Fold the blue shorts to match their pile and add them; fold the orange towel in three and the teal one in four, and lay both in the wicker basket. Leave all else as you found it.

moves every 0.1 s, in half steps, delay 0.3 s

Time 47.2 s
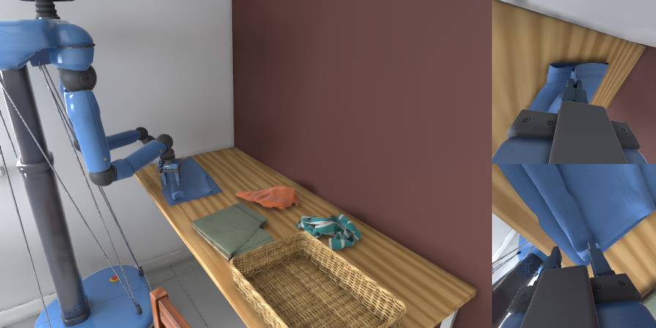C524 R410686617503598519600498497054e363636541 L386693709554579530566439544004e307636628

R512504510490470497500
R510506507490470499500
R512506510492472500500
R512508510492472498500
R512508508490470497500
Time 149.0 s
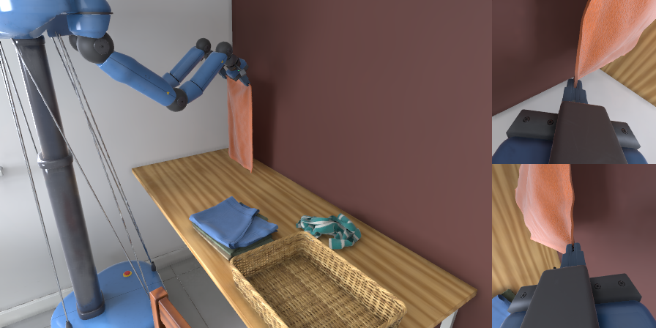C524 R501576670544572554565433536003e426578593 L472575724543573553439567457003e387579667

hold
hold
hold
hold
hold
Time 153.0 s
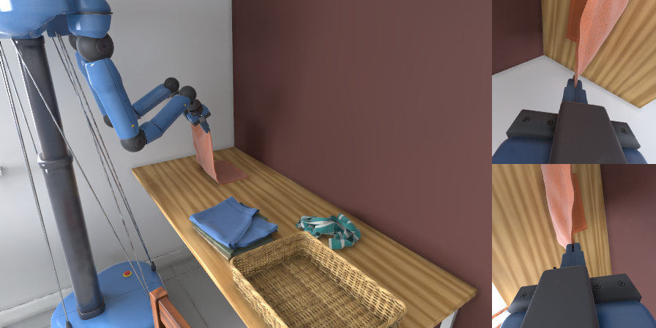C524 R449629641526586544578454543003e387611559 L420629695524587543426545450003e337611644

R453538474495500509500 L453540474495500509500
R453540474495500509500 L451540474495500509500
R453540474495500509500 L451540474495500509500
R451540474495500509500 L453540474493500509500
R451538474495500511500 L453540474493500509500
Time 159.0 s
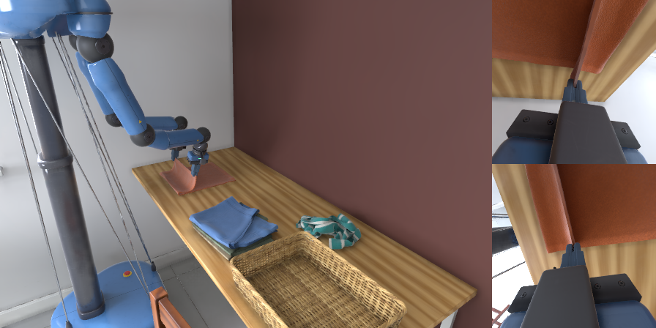C524 R435685635474595516585514551003e399605571 L398686689474595515418486445003e345609649

R516538509 L516536511
R511526505 L510526507
R504512501
R501504498 L499502502
hold
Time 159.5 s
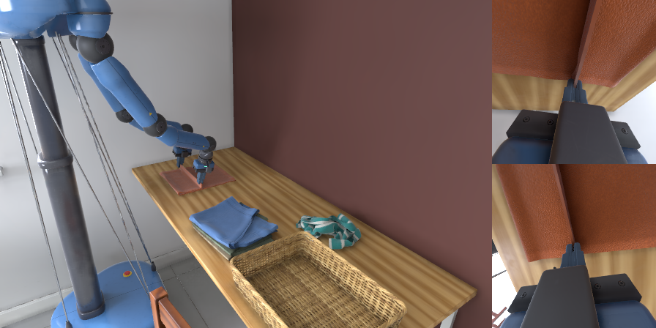C524 R440696639475595516585514551003e408598580 L404697692474595515418486445003e354606653

L498500499499500502500
L498502499
R501500498498500501500
hold
hold
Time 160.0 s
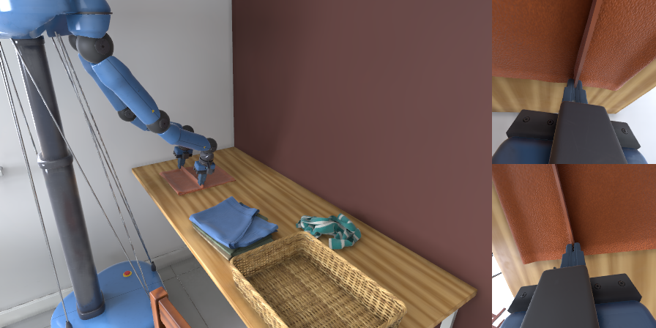C524 R440697639475595516585514551003e409597581 L404698692474595515418486445003e355605654

R502502501501500498510 L501500502500500500510
R506502502501500498517 L503502505500500500517
R508500502 L505502505
R509500505498500499527 L507502504500500500527
R511500505 L509500505
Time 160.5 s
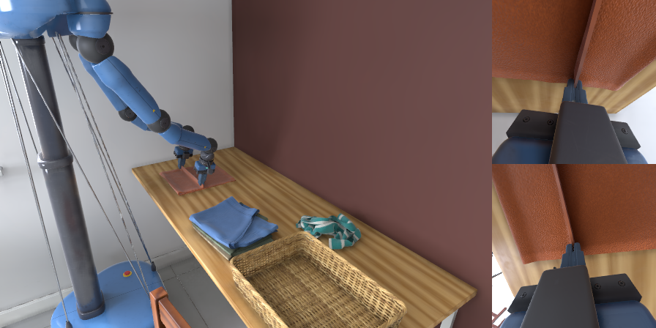C524 R441697639475595516585514551003e410596582 L405698693474595515418486445003e356605654

R509498505500500500516 L511498505500500500522
R514488508503500497500 L516486509501500496500
R520476512505500491500 L521470512503500490500
R525454515505500491500 L529448514498502487500
R527436516504500495500 L535432514490502485503
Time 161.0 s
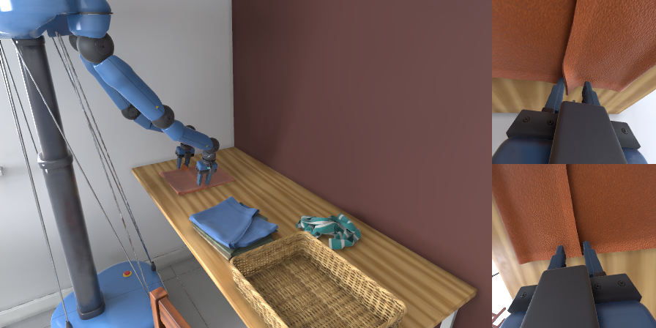C524 R443697640475596516585514551039e413593584 L407698695474595515418486445038e359604656

R529426516502500494500 L535426516486502484500
R528424518501500496503 L531428517483504485500
R528422520503500497500 L531428515483504487500
R528422518 L533426516485502487500
R531424517501500498500 L535426516491500489500
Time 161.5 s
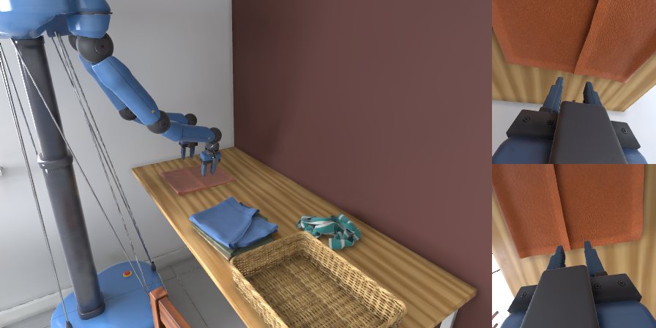C524 R451681645482596519586506551039e409598580 L416681699488599509416494447041e355605657

R534424520 L537426517495500495500
R534426520501500498500 L538426519497500497500
R535428522 L540428522
R537430523501500498500 L540430522501500498500
R539430524 L542430522
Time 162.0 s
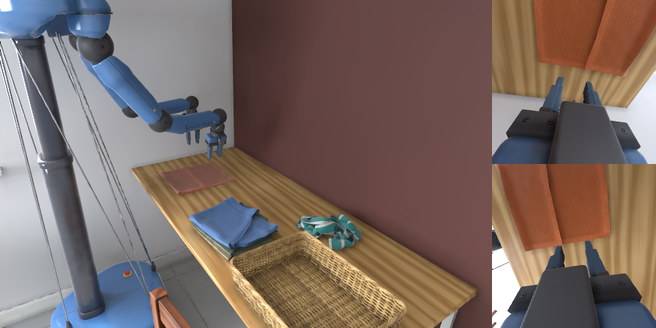C524 R459660650484597520586503551042e413594583 L426660703497600499414497449041e361601663

R540430522 L542430522
R542430522502500499500 L542430522502500499500
R543432525 L543430525
R541436524 L543436525
R534448518 L536448521501500498500
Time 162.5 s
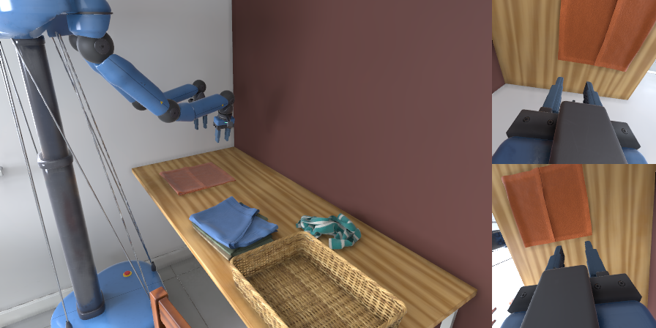C524 R470640656486597521586502551042e422584589 L437641710499600499414498449041e372592669

R525464513501500498500 L525464513
R512480508 L511480505
L502492501
hold
hold
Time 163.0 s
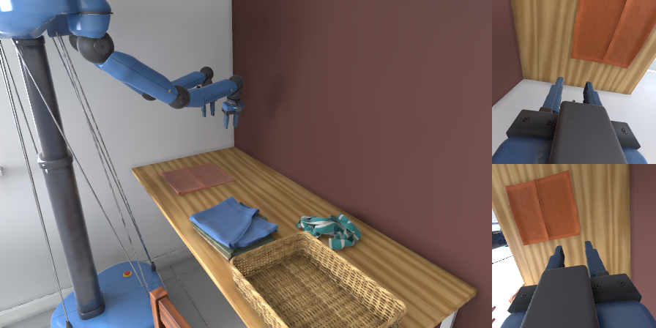C524 R480626662487597522586500551042e429574595 L447627715500600500414500449041e380583674

hold
hold
R500502500 L500502500
R500508500e500508500 L500508500e500508500
R500518500e502518501 L498518499e500520500
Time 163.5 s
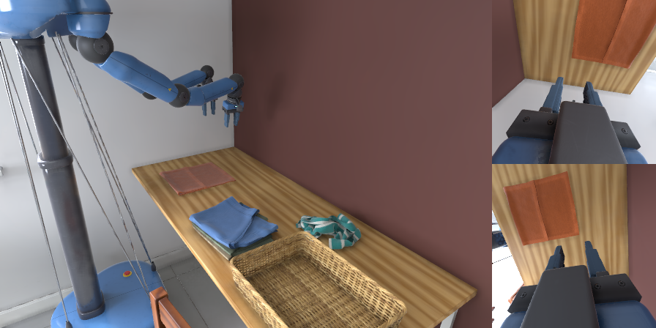C524 R480626662487597522586500551042e429574595 L447626715500600500414500449041e380583674

R500526500e500528500 L498526499e500530500
R500534500e500536500 L500534500e500536500
R500542500e500540500 L500542500e500540500
R500550500e500540500 L500550500e500542500
R500546500e500540500 L500546500e500540500
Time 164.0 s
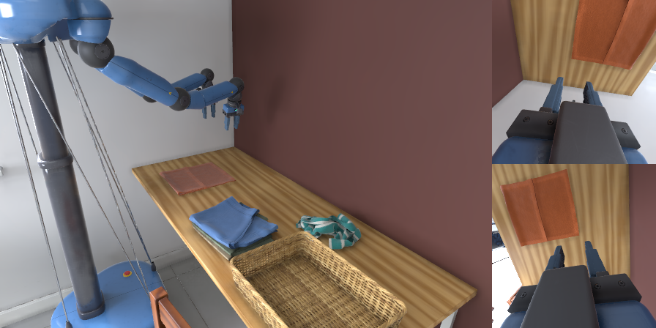C524 R480632662487597522586500551042e429580595 L447633715500600500414500449041e380589674

R498540499e500540500 L500540500e500540500
R498536499e500540500 L500536500e500540500
R498538499e500540500 L499538498e500540500
R500540500e500538500 L501540498e500540500
R500538500e500538500 L500538500e500540500
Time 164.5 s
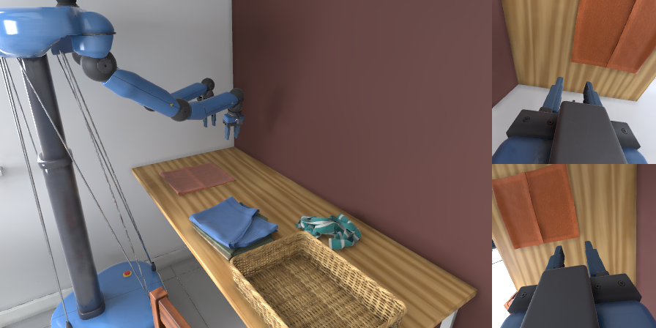C524 R480645662487597522586500551042e429591595 L447645715500600500414500449041e380600674

R500538500e500540500 L500538500e500540500
R500538500e500540500 L500538500e500540500
R498540499e500540500 L498540499e500540500
R499538498e500538500 L498538499e500538500
R500536500e500536500 L500536500e500536500
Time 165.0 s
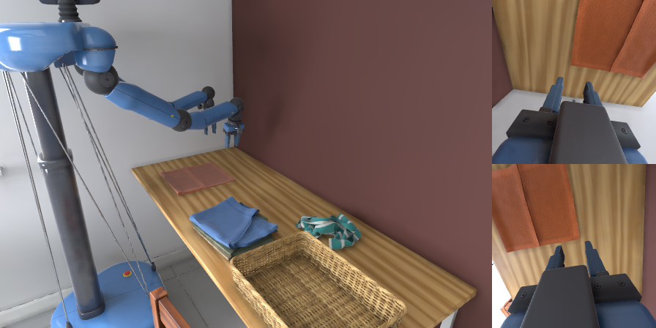C524 R480656662487597522586500551042e429602595 L447657715500600500414500449041e380611674

R500534500e502536501 L500534500e502538501
R500538500e500538500 L500538500e500540500
R500536500e500538500 L500536500e500540500
R500536500e500540500 L500536500e500540500
R500540500e500540500 L500540500e500540500
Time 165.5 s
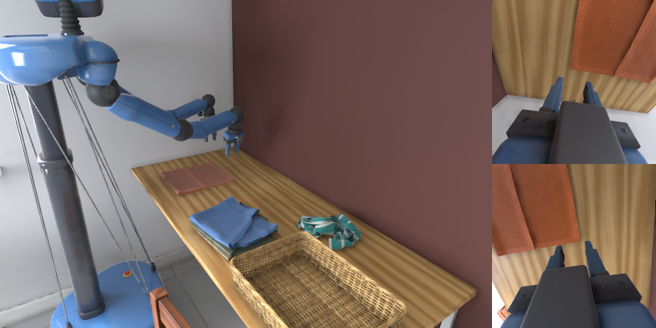C524 R480667662487597522586500551042e429613595 L447667715500600500414500449041e380622674

R498540499e500540500 L498540499e500540500
R498536499e500538500 L498538499e500540500
R500536500e500538500 L500536500e500538500
R500538500e500538500 L500538500e500538500
R501536498e500538500 L500536500e500538500
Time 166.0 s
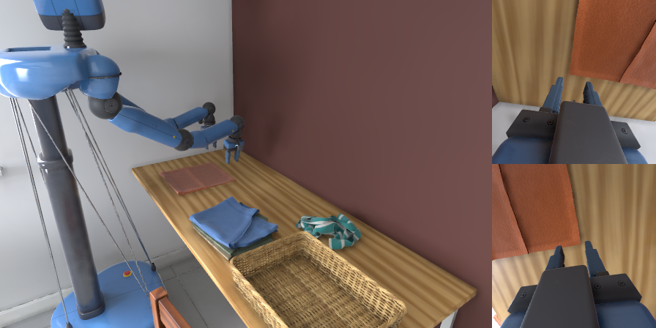C524 R480678662487597522586500551042e429624595 L447678715500600500414500449041e380633674

R501532498e500538500 L500532500e500538500
R498526499e500538500 L500526500e502538501
R498518499e499528502 L499516498e502528501
R500508500e500510500 L499506498
Re502500501 L500502500
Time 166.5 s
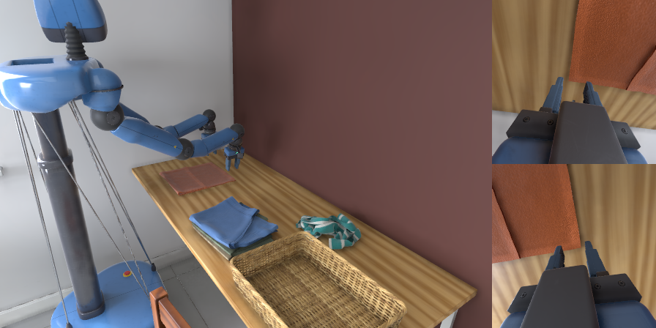C524 R480687662487597522586500551042e429635595 L447688715500600500414500449041e380644674

R498500499
hold
hold
R500508500 L499506502
R501516502499500502500 L499514502499500502500
